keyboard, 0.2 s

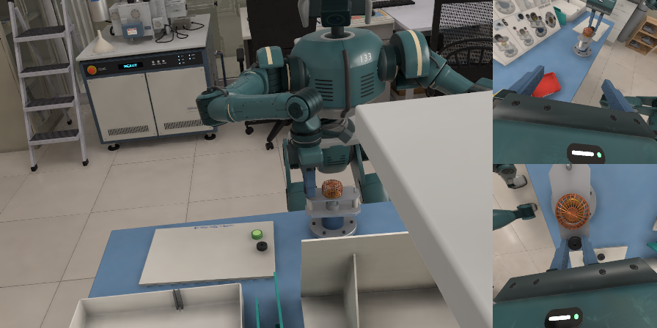R 84 601 950, 1 100 1, 8 1 -100, 24. L 466 514 1041, -81 46 -37, -39 4 92, 110. Camera 719, -5 48 87, 99 10 0

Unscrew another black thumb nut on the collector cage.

R> q24 l1 x3
